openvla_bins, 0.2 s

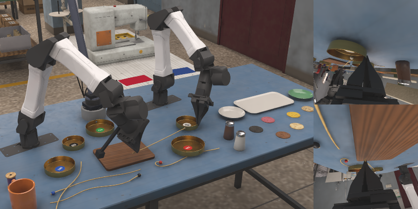R -68 154 1415, 45 53 71, -70 -29 66, 0. L 162 71 1633, -25 95 -20, 93 18 -32, 2. Camera 782, 1 -90 -43

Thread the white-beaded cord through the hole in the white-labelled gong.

147 128 135 128 128 128 0 147 127 135 128 122 126 0
